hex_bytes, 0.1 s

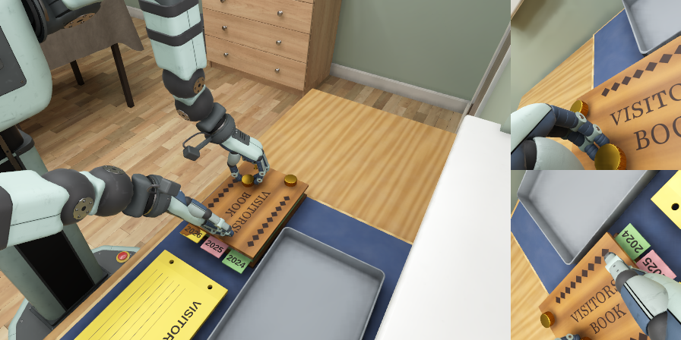R -53 449 432, 70 3 72, 22 94 -26, 26, tips 47 87 62, 22 121 81, 4 129 84, -15 121 82. L -15 525 540, -1 100 0, -100 -1 4, 24, tips 12 -23 104, 20 -60 105, 5 -58 105, -8 -36 47. Base. Camera 595, 0 68 73, 100 -1 0

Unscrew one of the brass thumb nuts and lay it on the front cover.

800800800800800800A498008008008008008008008008008008008007F677E7BF8007F88799D27FF82E8008007DA8008007DB80080080080E800800800
